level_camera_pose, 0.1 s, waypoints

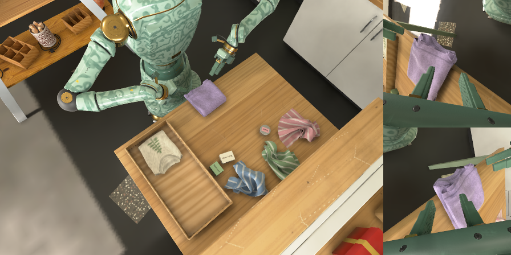R -58 949 518, 59 74 33, 64 -68 37, 45. L 107 955 641, -46 75 -48, 52 66 53, 45. Base. Camera 1011, -1 94 34, 100 1 0
R486737380559574533564432537045 L527739410454575452552566553045 B500500500

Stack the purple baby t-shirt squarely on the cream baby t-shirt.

R486738379559574534565432535045 L527739410453575453552566554045
